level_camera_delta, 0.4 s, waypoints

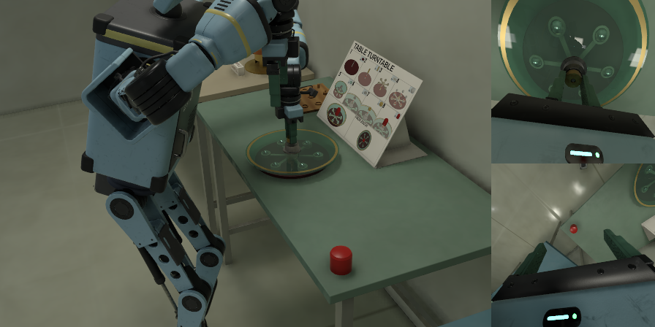R 37 513 1191, 0 100 0, 18 0 98, 110. L 83 891 1682, 0 100 -1, 26 0 -97, 29. Base. Camera 976, -4 50 86, 100 7 0

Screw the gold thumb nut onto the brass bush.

R500500500 L501501499500602499471 B500500500
